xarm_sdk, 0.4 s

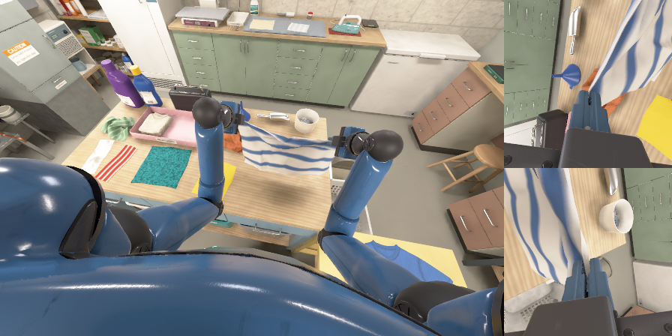R 561 -189 323, 65 21 -73, 74 0 67, 7. L 558 160 359, 70 -14 -70, -71 -3 -70, 2. Base. Camera 97 15 798, 52 11 -85, 21 -98 0
right.set_servo_cartesian([561.0, -189.1, 322.8, 137.3, -9.0, 98.1])
right.set_gripper_position(67)
left.set_servo_cartesian([557.7, 159.9, 359.0, -135.1, -6.8, -94.5])
left.set_gripper_position(16)
base.move(0.0, 0.0, 0.0)

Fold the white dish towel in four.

right.set_servo_cartesian([558.6, -189.8, 333.3, 136.6, -8.8, 97.7])
right.set_gripper_position(56)
left.set_servo_cartesian([558.8, 164.7, 369.6, -133.9, -6.2, -96.1])
left.set_gripper_position(0)
base.move(0.0, -0.1, 0.0)
